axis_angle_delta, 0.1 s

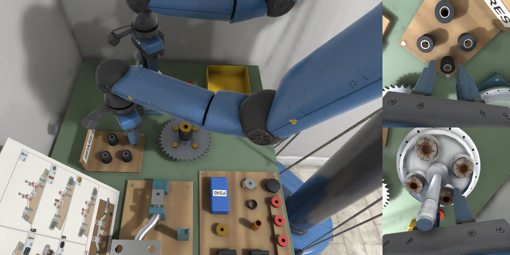R 569 -15 114, 0 0 -100, 82 -57 1, 27. L 544 185 51, 0 0 -100, 76 -65 0, 38. Base. Camera 273 512 676, 16 -54 -83, -94 -33 4

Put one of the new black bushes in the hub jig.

right position: 0.0 0.0 0.2; rotation: 0.41 -0.91 -0.08 0.2; gripper: 1.7
left position: 0.0 -0.1 -0.2
base: 0.0 0.0 0.0
